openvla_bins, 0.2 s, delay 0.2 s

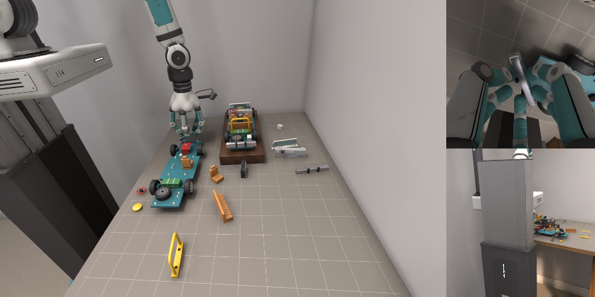R -122 -64 750, 5 84 54, -62 45 -64, 29, tips 0 -22 146, 22 -7 146, 13 18 146, -14 18 146, -19 -6 145. Base. Camera 406, -11 -83 -55

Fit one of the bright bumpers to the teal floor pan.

129 128 125 134 164 151 23 128 128 128 128 128 128 128 128 128 128 128 128 128 128 128 128 128 128
